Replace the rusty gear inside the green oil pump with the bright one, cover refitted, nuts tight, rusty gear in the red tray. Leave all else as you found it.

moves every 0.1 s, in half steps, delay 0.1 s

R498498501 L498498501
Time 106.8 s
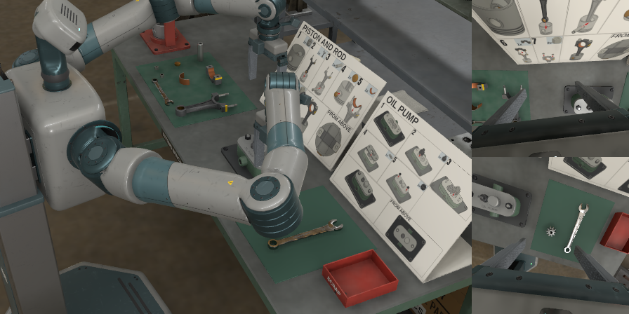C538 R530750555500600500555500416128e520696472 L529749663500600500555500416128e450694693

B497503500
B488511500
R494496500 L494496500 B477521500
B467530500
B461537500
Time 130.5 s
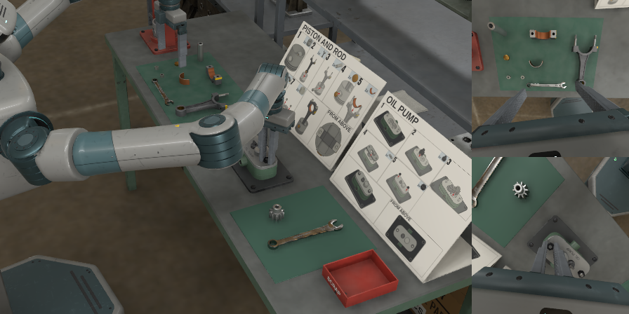C538 R528769598500600500405500531016e493695519 L454749708500600500555500416128e373697730

R496496499498360499500
R496496499500360500500e505514505
R497496497499360502500
R497496497499362502500
R497496497498362499500
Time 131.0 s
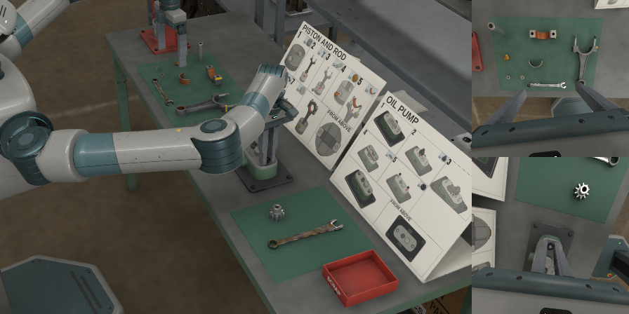C538 R528769598500600500426500433016e494698519 L454749708500600500555500416128e373697730

R496496499498362499500e502510507
R496496499498362499500
R496496499498362499500
R496496499498362499500
R496496499498362501500e504512509
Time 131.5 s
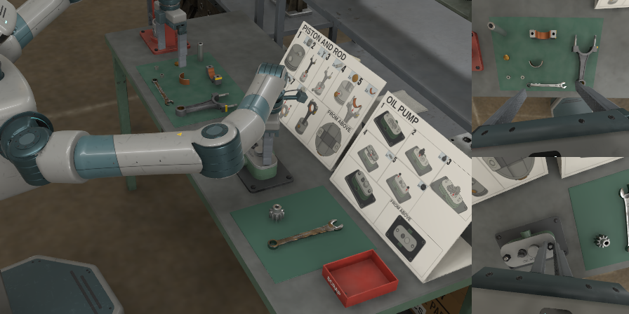C538 R528769598501600500509500400016e494700519 L454749708500600500555500416128e373697730

R496496499498364501500
R496498499498380499500
R496498499500404500500e502504507
R496498499500442500500
hold
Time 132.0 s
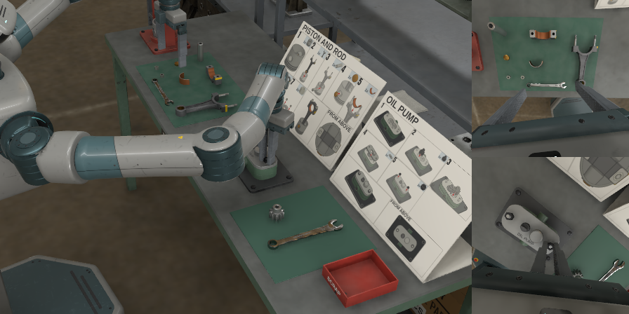C538 R528769598500600500583500445016e495702519 L454749708500600500555500416128e373697730

R496498499500492500500
hold
hold
R496498499500500500510
R496498499500502500508
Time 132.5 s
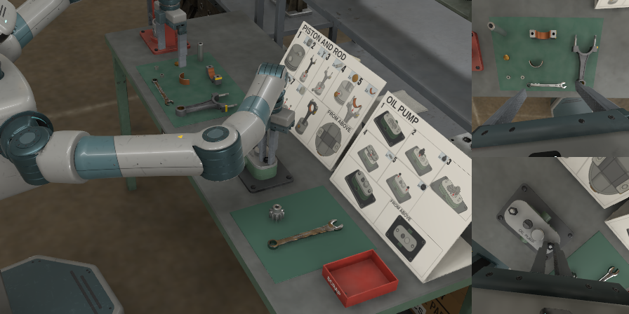C538 R528769598500600500587500451016e494702519 L454749708500600500555500416128e373697730

hold
hold
R498498499500508500500
R498498499500546500500
R498496499500590500500
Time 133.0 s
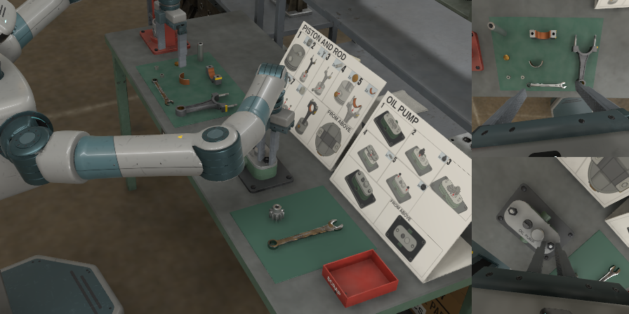C538 R528769598500600500585500448024e494702519 L454749708500600500555500416128e373697730

R498496499500622500500
R498496501500634500500e499490510
R498498499500638500500
R498498499500640500500
R498498499500640500500e500492508
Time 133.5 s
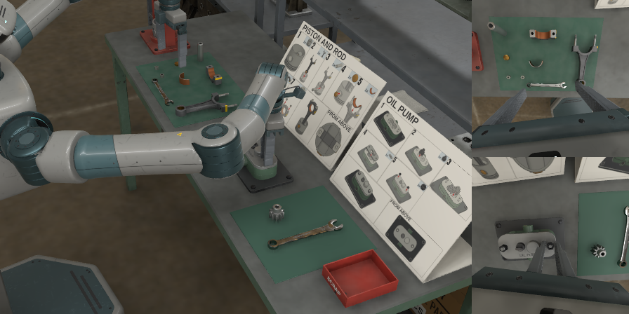C538 R528769598500600500500500400024e494700519 L454749708500600500555500416128e373697730

R498498499500638500500
R498498499501638498500
R498498499501638498500e498488506
R498498499501638498500
R498496499502638501500
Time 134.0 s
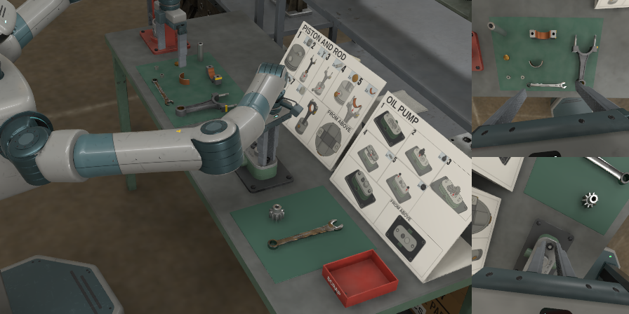C538 R528769598500600499420500441024e494698519 L454749708500600500555500416128e373697730

R498498499502640501500e498486508
R498498499502640501500
R498498499500638500500
R498496501501638498500
R496498501500638500500
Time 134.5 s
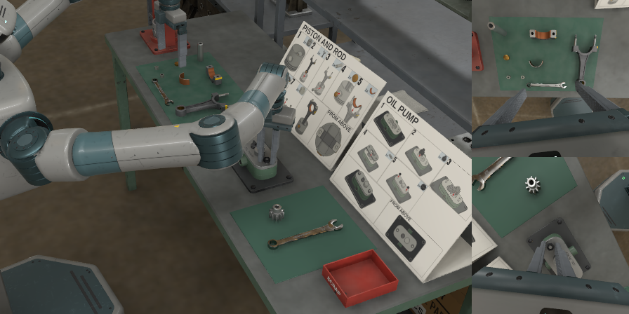C538 R528769598500600500408500540024e493695520 L454749708500600500555500416128e373697730

R496496501500638500500e497484510
R498496499500638500500
R498496499501638498500
R498498499500640500500
R498498499500640500500e497484512
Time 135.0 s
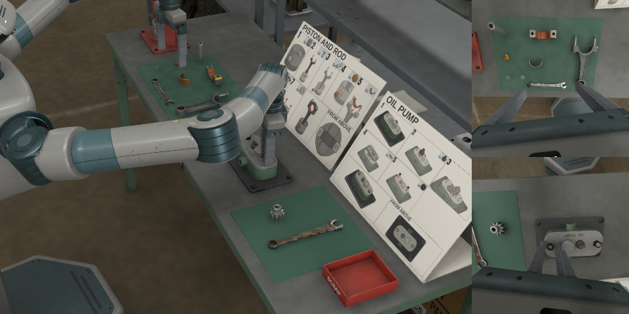C538 R528769598500600500488500599024e492692520 L454749708500600500555500416128e373697730

R498498499500640500500
R498498499500634500500
R496498499500618500500
R498496499500594500500
R498498499500558500500
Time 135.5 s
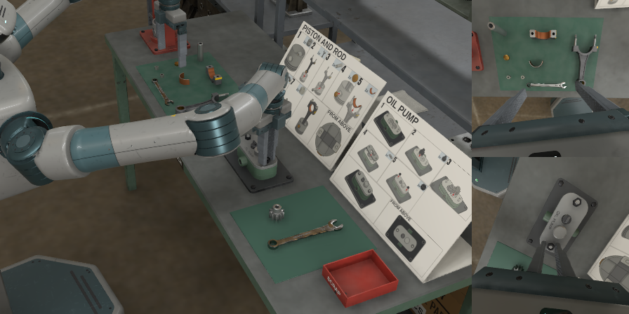C538 R528769598500600500576500565024e492688521 L454749708500600500555500416128e373697730

hold
R498498499
R498498499498502499476
hold
hold
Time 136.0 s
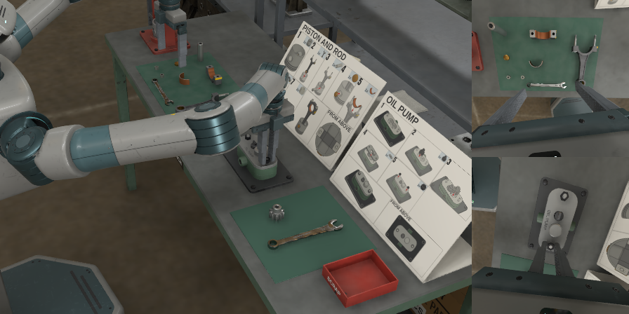C538 R528769598500600500586500550016e491688521 L454749708500600500555500416128e373697730

hold
R496498499500492500500
R496498499500452500500e501502504
R496498499500408500500
R496498499500376500500
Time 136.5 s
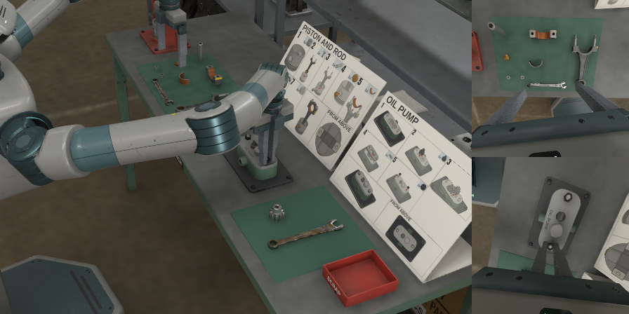C538 R528769598500600500578500562016e491688521 L454749708500600500555500416128e373697730

R496498499500364500500
R496498499500362500500
R496498499500362500500e505516503
R496498499500360500500
R496498499500360500500
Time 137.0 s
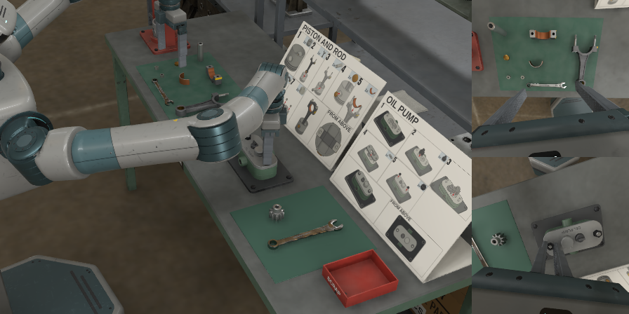C538 R528769598501600500489500599016e492691520 L454749708500600500555500416128e373697730

R496498499499360502500
R496498499498362501500
R496498499500362500500e505514505
R496498499500362500500
R496498499500360500500
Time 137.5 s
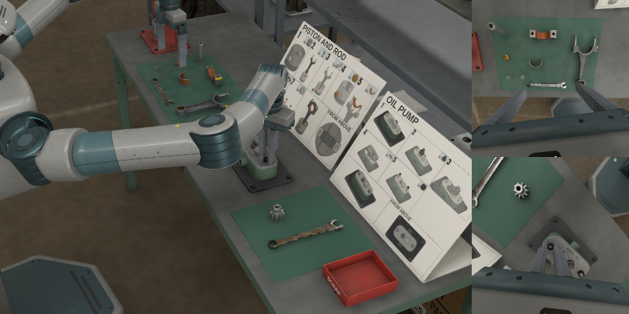C538 R528769598500600500409500541016e493695520 L454749708500600500555500416128e373697730

R496498499498360499500
R496498499498360499500
R496498499498362499500e504512507
R496498499499362502500
R496498499499362502500
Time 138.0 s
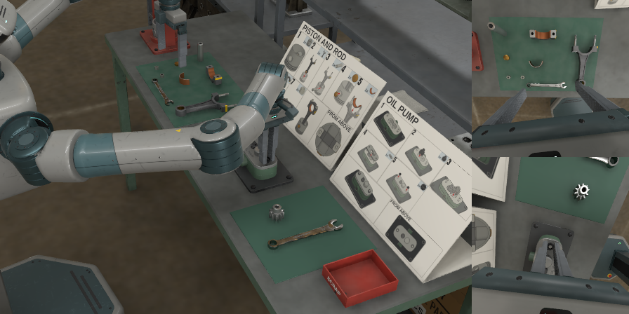C538 R528769598501600500419501441016e494698519 L454749708500600500555500416128e373697730

R496498499499362502500
R496498499498362499500e504510509
R496498499498362499500
R496498499498362499500
R496498499498360501500
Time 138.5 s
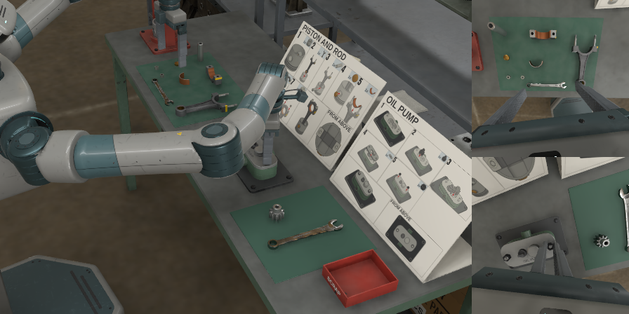C538 R528768598501600500520500402016e494700519 L454749708500600500555500416128e373697730

R496498499498364501500e502510507
R496498499500382500500
R496498499500406500500
R496498499500442500500
hold
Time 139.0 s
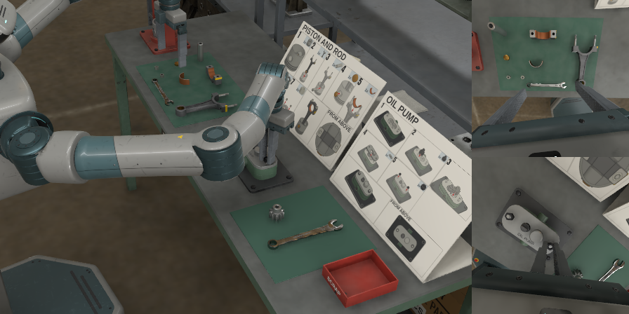C538 R528768598500600500583500444016e494702519 L454749708500600500555500416128e373697730

hold
hold
hold
R496498499500500500510
R496498499500500500508
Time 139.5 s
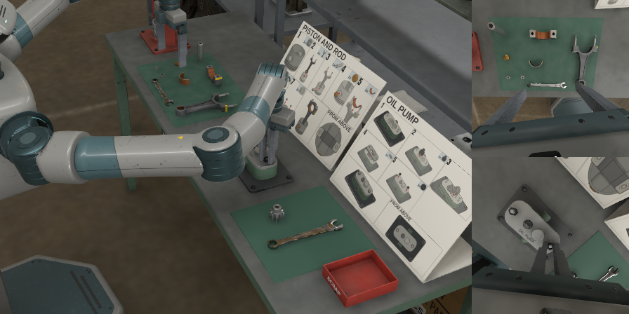C538 R528769598500600500587500451027e495702519 L454749708500600500555500416128e373697730

hold
hold
R498498499500526500500
R498498499500570500500
R498496499500610500500e500492508
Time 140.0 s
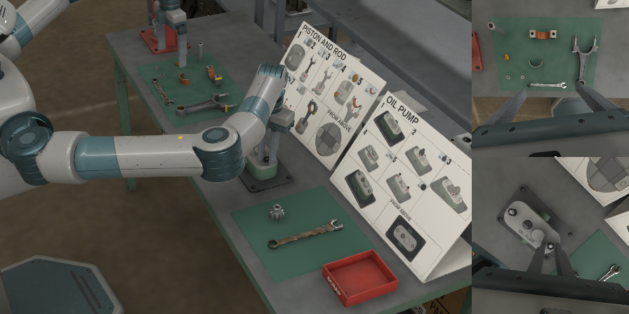C538 R528769598500600500583500444024e494702518 L454749708500600500555500416128e373697730

R498496499500630500500
R498496499500638500500
R498498499500638500500e501490513
R498498499500638500500
R498498499500638500500
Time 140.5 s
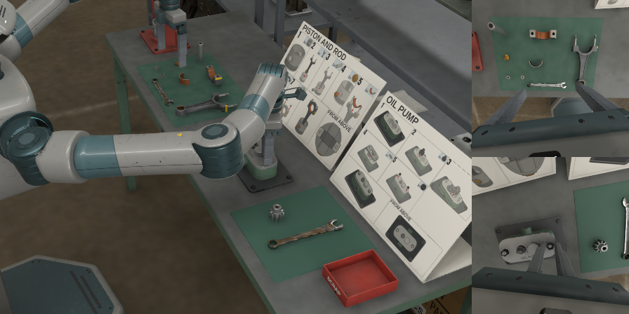C538 R528768598500600500490500401024e494700519 L454749708500600500555500416128e373697730

R498498499500640500500e498490506
R498498499500640500500
R498498499501638498500
R498498499501638498500e498488506
R498496501501638498500
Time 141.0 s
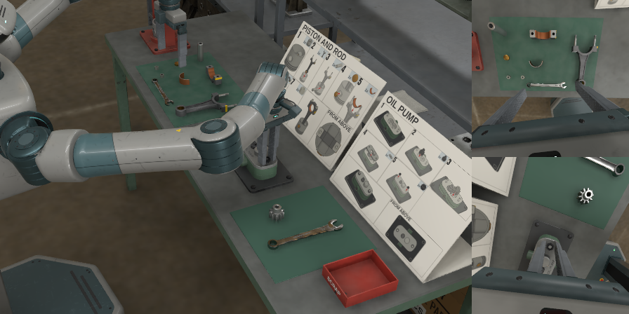C538 R528769598500600500414500449024e494698520 L454749708500600500555500416128e373697730

R498496501502638501500
R496498499502638501500e498486508
R498498499500640500500
R498498499501640498500
R498498501501638498500
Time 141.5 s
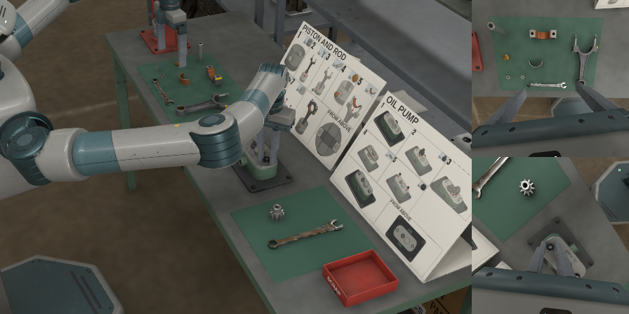C538 R528768598500600500419500558024e493694520 L454749708500600500555500416128e373697730

R496498499501638498500
R498496499500638500500e497486510
R498496499500614500500
R498498499500572500500
R498498499500534500500
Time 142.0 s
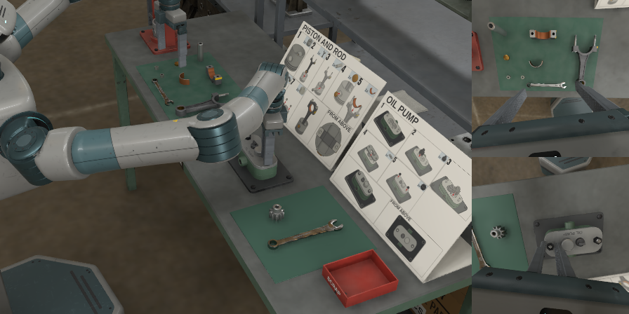C538 R528768598500600500495500600024e492691520 L454749708500600500555500416128e373697730

hold
hold
hold
R496498499500498500476
hold
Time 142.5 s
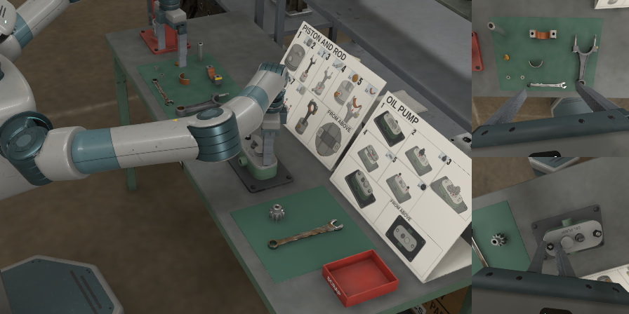C538 R528768598500600500500500600017e492691520 L454749708500600500555500416128e373697730

hold
hold
R498498499500476500500
R498498499500432500500
R498496499500392500500e503512503
R498496499500370500500
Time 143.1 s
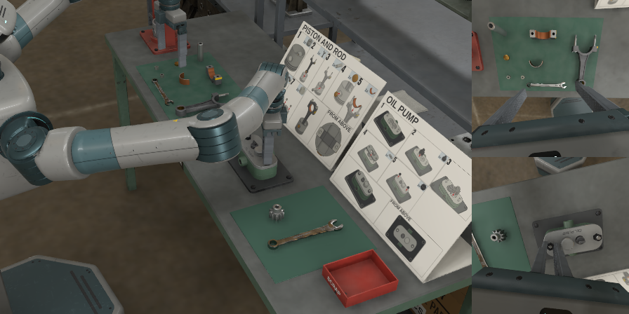C538 R528768598500600500485500599016e492692520 L454749708500600500555500416128e373697730

R498496499500362500500
R498496499500360500500
R496496499500362500500e505514505
R496496499500362500500
R496496499500362500500
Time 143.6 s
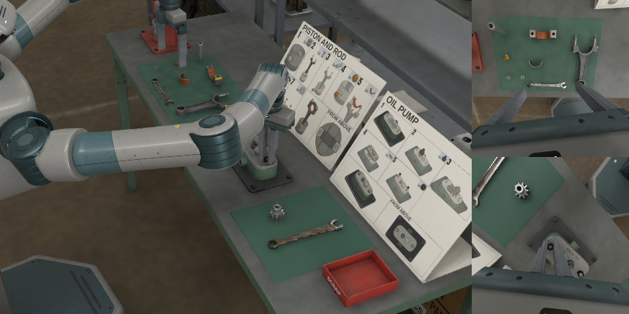C538 R528768598500600500408500540016e493695520 L454749708500600500555500416128e373697730

R496494499500360500500
R496494499500362500500e504512507
R496494499500362500500
R496494499498362499500
R496494499498360499500
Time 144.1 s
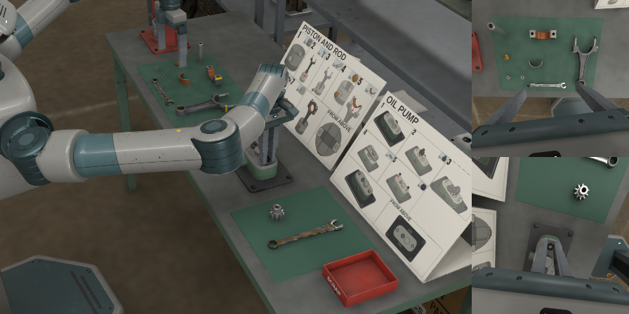C538 R528768598500600500419500441016e494698519 L454749708500600500555500416128e373697730

R496494499498360499500e504510509
R496494499499362502500
R496494499499362502500
R496492499498362499500e502508507
R496492499498372499500e502508507
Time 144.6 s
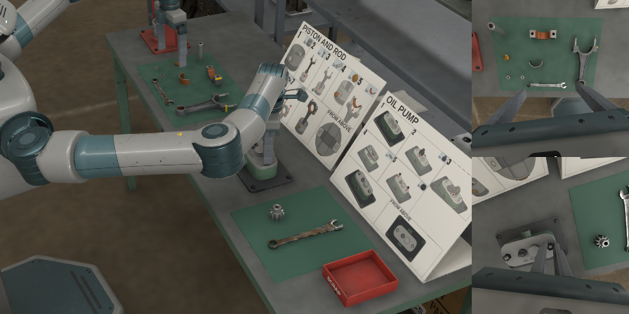C538 R528768598500600500510500401016e494701519 L454749708500600500555500416128e373697730

R494492498498394499500e502502509
R496494499500426500500
R496500499500460500500
hold
hold
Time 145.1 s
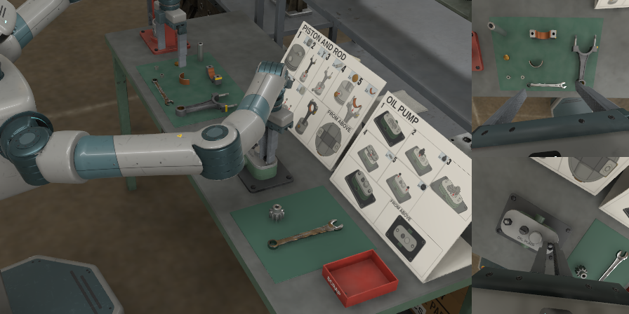C538 R528767598501600500574500433016e494701519 L454749708500600500555500416128e373697730

R496498499
hold
R496494499
R496488499
R496478499
R496468499
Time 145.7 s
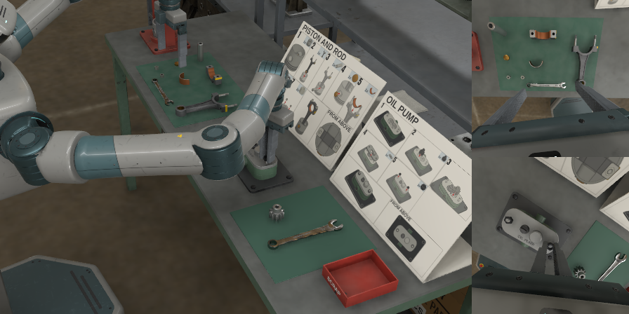C538 R528767598500600500574500433016e494701519 L454749708500600500555500416128e373697730

R491468494500500500500
R482478481
R464492457
R444500429
R429512409
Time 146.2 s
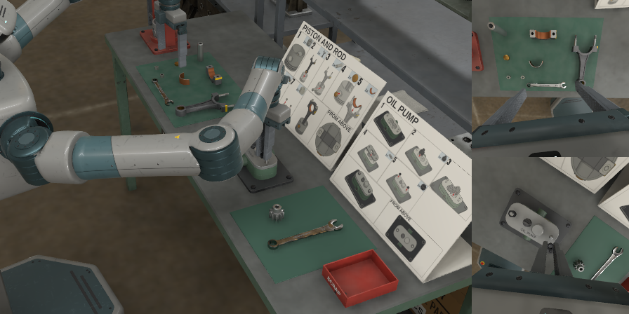C538 R523763592501600500574499433016e492700511 L454749709500600500555500416128e373697730

R422530403e471518397
R430556413
R445578434
R464588457
R481582478
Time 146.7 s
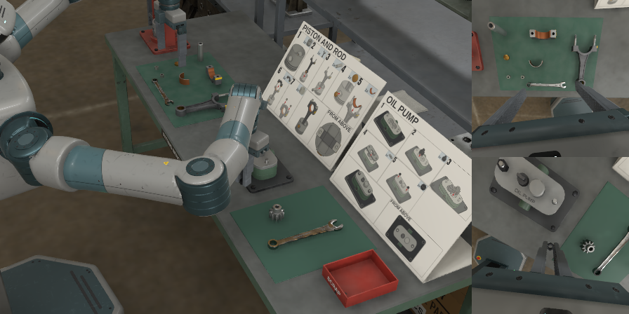C538 R510775575501600500574500433016e487706493 L454749708500600500555500416128e373697730

R490564491
R494540498
R496520499
hold
hold
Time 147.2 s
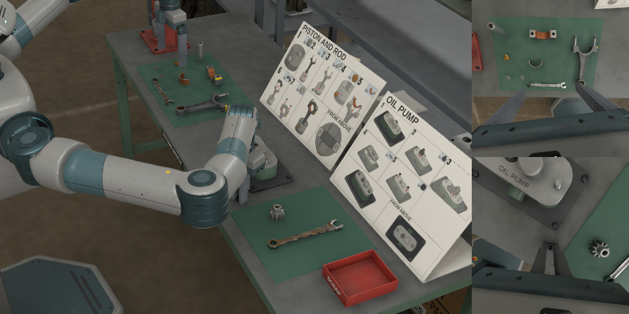C538 R509784574500600500574500433016e487710491 L454749708500600500555500416128e373697730

R498500499500500500518
hold
hold
hold
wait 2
R498484501
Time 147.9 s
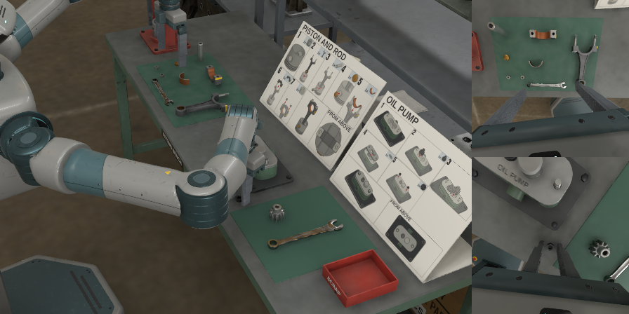C538 R509785574500600500574500433034e487710491 L454749708500600500555500416128e373697730

R498472501
R498452501
R498442499500502500500
R499446504500510500500
R500458508500522500500e503476513
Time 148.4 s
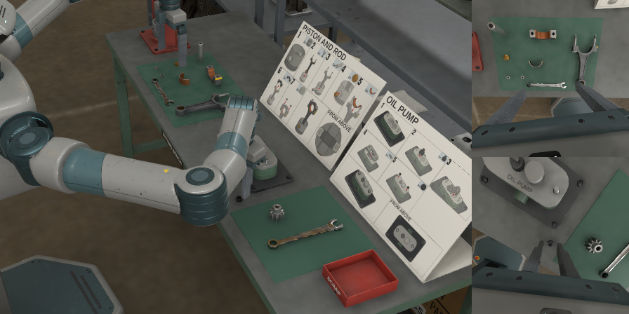C538 R509776574500600501573500432034e487707491 L454749708500600500555500416128e373697730

R501464521498552499500
R501462533498584499492
R502460546500610500500
R503462550500626500500e515472552
R503464552500632500500e514468556
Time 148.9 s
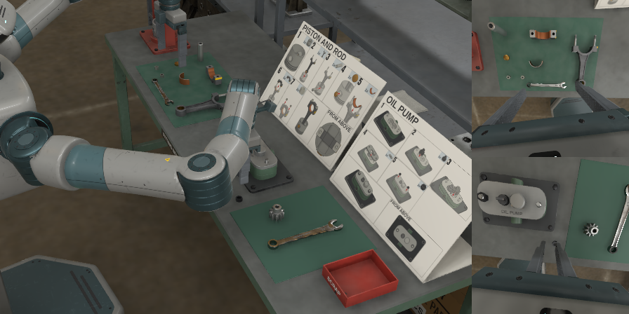C538 R510768581500600500520500402026e489702498 L454749708500600500555500416128e373697730

R505466553500636500500e512466555
R505472553501636498500e512474555
R505480553501636498500e510476554
R503488552501636498500e509478552
R503492552502636499500e508476556
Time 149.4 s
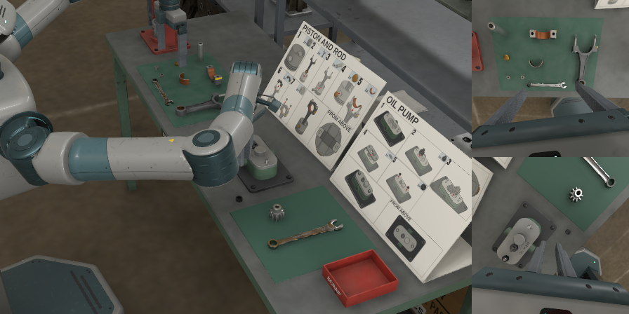C538 R511763591500600499435500424026e491697508 L454749708500600500555500416128e373697730

R505494553502636499500
R505496553502636499500
R505498553500636500500
R505498553500636500500e504482561
R505498553500636500500e502478563
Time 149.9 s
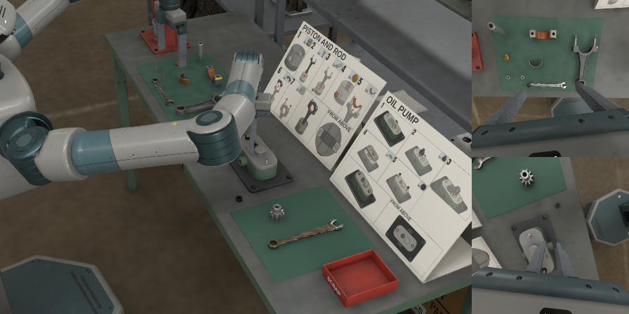C538 R513763604500600499404500526026e492691522 L454749708500600500555500416128e373697730

R505496553501636498500e499476558
R503496552501636498500e499480560
R503496552501636498500e497480559
R503496552501636498500
R505496553501634498500
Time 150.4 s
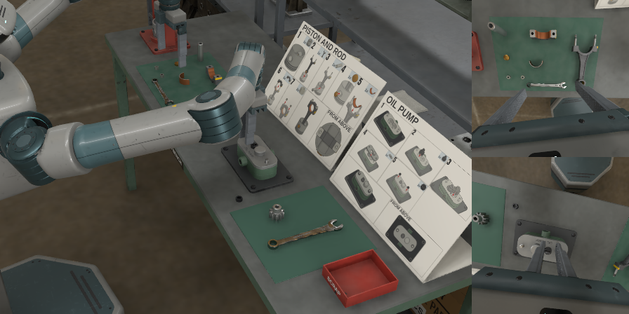C538 R514762615499600500463500593026e492687531 L454749708500600500555500416128e373697730

R505496551501632498500
R504498547501624498500
R502498538501598498500
R501498527501570498500
R501498513501538498500
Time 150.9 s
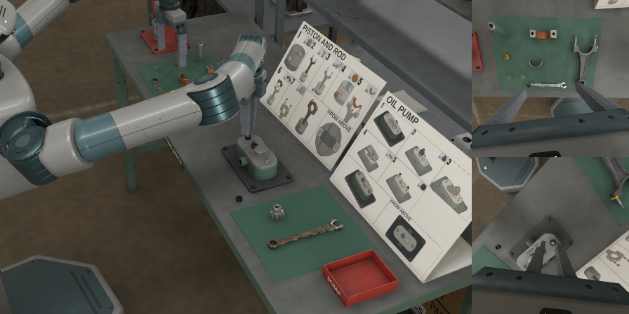C538 R515762625500600499549500587026e491683543 L454749709500600500555500416128e373697730

hold
R498498499
Re498496508
hold
hold
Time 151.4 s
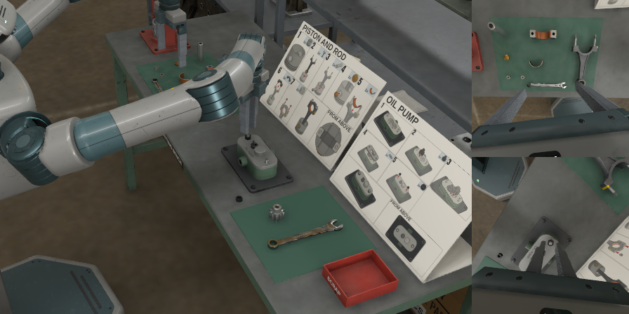C538 R515762626501600500559500581026e490682545 L454749708500600500555500416128e373697730

hold
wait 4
R499518498
R501538498
R501544498
R500534500
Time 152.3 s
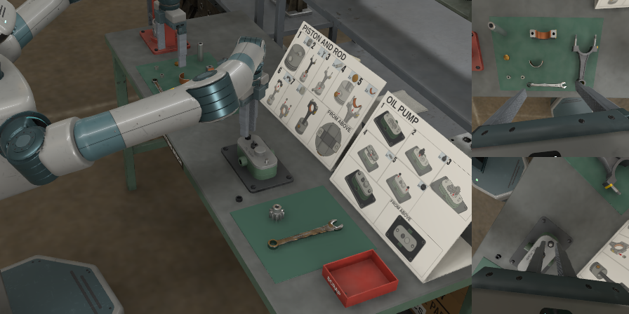C538 R515767626500600499559500581026e491684545 L454749708500600500555500416128e373697730

R498516499502500501500
hold
hold
hold
R498498499500500500474
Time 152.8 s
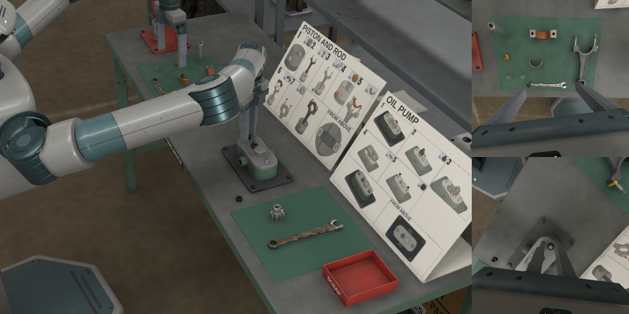C538 R515770626500600500559500581026e491685545 L454749708500600500555500416128e373697730

hold
hold
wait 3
R499498498500454500500
R499498498500408500500
R499498498500372500500
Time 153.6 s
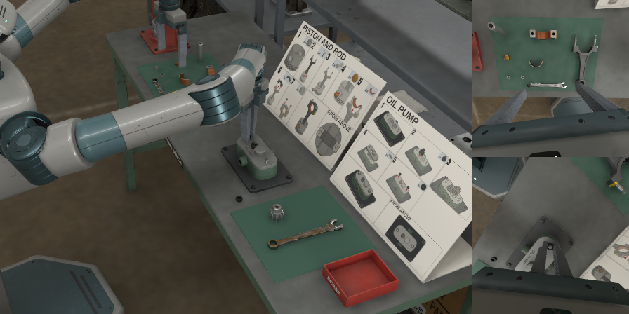C538 R515770626500600500554500584016e492686545 L454749709500600500555500416128e373697730

R499498498500364500500
R499498498500362500500e507524504
R499498498500362500500
R499498498500362500500
R499498498500362500500
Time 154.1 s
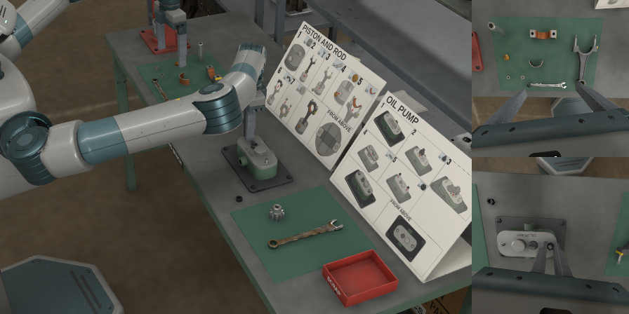C538 R515770626500600500459500591016e493691544 L454749709500600500555500416128e373697730

R499498498500362500500
R499498498500362500500e505518505
R499498498500362500500
R499498498500360500500
R499498498500360500500
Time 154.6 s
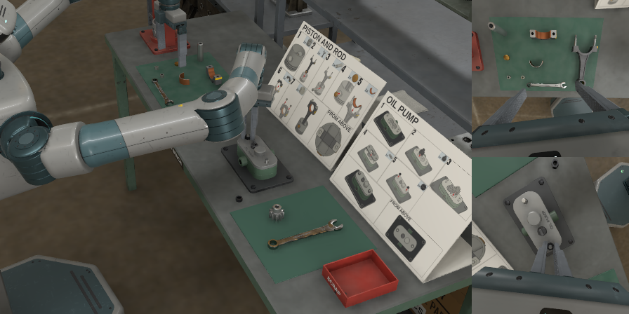C538 R515770626500600500401500511016e494695543 L454749709500600500555500416128e373697730

R499498498500362500500
R499498498500362500500e502514507
R499498498500362500500
R499498498500362500500
R499498498500362500500
